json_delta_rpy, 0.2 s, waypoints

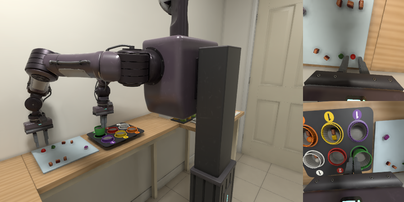R 520 86 81, 0 7 -100, 3 100 7, 3. L 603 385 59, 0 0 -100, 4 100 0, 29. Base. Camera -316 565 442, 66 -71 -23, -74 -68 -2

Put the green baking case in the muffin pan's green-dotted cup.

{"right": {"position": {"x": 0.3, "y": -0.6, "z": -9.8}, "grip": 0.00}, "left": {"position": {"x": -0.2, "y": 0.2, "z": -4.3}}}
